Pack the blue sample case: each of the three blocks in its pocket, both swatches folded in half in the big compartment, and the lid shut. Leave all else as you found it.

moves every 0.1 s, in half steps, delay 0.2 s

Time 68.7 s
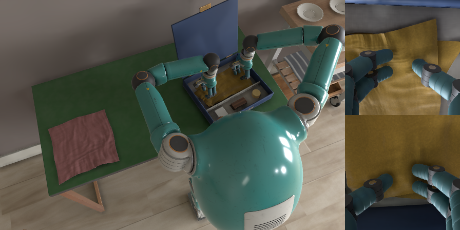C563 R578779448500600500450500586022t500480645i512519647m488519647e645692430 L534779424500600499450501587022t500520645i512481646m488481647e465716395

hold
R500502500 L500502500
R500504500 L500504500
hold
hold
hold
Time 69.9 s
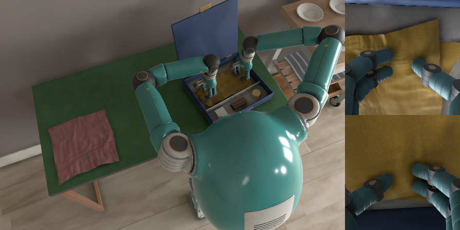C563 R578781447500600500450500586022t500480645i512519647m488519647e645692430 L534780424500600499450501587022t500520645i512481646m488481647e465716395

R500504500 L500504500
L500504500
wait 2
R500502500 L500502500
L500504500
L500504500
hold
L500504500
hold
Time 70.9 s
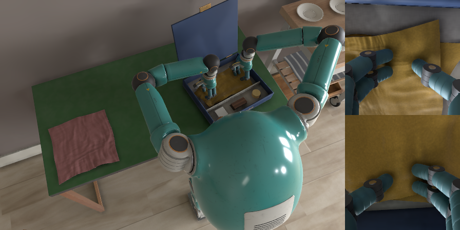C563 R578781447500600501450499586022t500480645i512519647m488519647e645693430 L534780424500600499450501587022t500520645i512481646m488481647e465717395

L499504502500502500500
R505502496500508500500 L500504507500508500500
R509502492500514500500 L499504514500514500500t500501501
R511502488500518500500i500500499 L500504517500518500500
R511502488500518500500 L498504519500518500500i500501501
R511502488497518500500 L498504519500518500500
R511502488497518500500 L498504519500518500500m500501499
